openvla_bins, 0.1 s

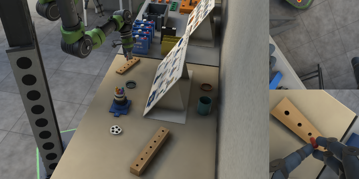R -34 -182 1603, 2 53 85, -32 -80 51, 0, tips 0 -9 145, 12 11 148, -12 3 144. L -251 -482 1784, 0 77 63, -72 -44 54, 126, tips 0 75 145, 12 -74 147, -12 -74 147. Base. Camera 1802, 0 -77 -64

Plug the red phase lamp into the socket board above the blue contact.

127 130 127 132 144 147 0 128 128 128 128 128 128 128 128 128 128 128 128 128 128 128 255 128 128 128 128 128 128 128 128 128 128 128 128
